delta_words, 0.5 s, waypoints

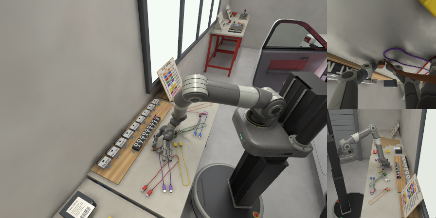R -54 927 679, -55 77 -34, 52 -1 -85, 23, tips 0 -25 176, 30 125 157, 0 22 178, -30 125 157. Base. Camera 951, 0 65 76, 100 1 0

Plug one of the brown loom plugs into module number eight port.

R right 1 tipaway 0 close 23t500507500m500492500r500500500 B500500500
